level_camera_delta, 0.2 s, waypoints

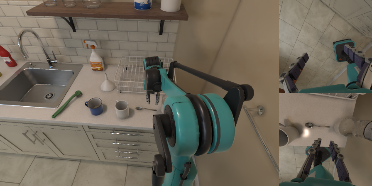R 76 617 543, 8 100 6, 97 -7 -21, 32. L -668 567 146, 0 100 0, 76 0 64, 116. Camera 763, 0 71 70, 100 0 0

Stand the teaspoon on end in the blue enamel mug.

R500518517505542498500 L500500500
